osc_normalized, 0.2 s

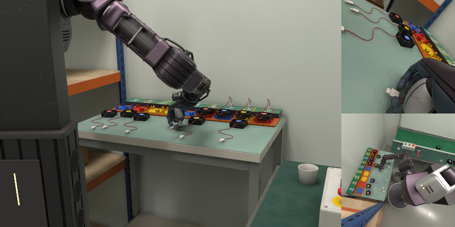R 271 -362 4, -4 14 -99, 84 55 5, 8, tips 15 25 90, 15 54 91, 5 36 62, -8 34 56, -18 33 50. Base. Camera -962 -442 379, 97 7 -25, 6 -100 -3

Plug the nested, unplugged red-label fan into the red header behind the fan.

[0.002, -0.001, -0.005, 0.000, 0.000, 0.000, 0.79, 0.000, 0.000, 0.000, 0.000, 0.000, 0.000, 0.000, 0.000, 0.000, 0.000, 0.000, 0.000, 0.000, 0.000, 0.000, 0.000, 0.000, 0.000]
